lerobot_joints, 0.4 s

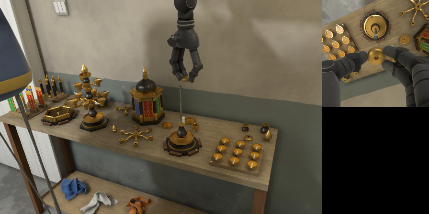R joints 97 42 -112 112 -72 -2 79, 696 -220 306, 1 0 -100, 17 99 0, 27, tips 0 -25 176, 15 24 177, -15 24 178. Torso joints 910. Camera -69 -799 643, 65 62 -44, 67 -74 -6
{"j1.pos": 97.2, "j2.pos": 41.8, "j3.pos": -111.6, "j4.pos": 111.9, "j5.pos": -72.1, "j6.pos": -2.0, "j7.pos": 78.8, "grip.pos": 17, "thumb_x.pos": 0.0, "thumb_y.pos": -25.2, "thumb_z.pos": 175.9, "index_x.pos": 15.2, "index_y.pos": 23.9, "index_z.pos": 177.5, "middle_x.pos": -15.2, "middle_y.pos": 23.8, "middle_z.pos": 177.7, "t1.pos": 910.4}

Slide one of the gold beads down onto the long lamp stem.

{"j1.pos": 96.9, "j2.pos": 42.7, "j3.pos": -112.2, "j4.pos": 116.3, "j5.pos": -71.8, "j6.pos": -3.8, "j7.pos": 82.4, "grip.pos": 8, "thumb_x.pos": 0.0, "thumb_y.pos": -13.0, "thumb_z.pos": 171.6, "index_x.pos": 15.2, "index_y.pos": 14.9, "index_z.pos": 175.0, "middle_x.pos": -15.2, "middle_y.pos": 13.9, "middle_z.pos": 174.8, "t1.pos": 911.1}
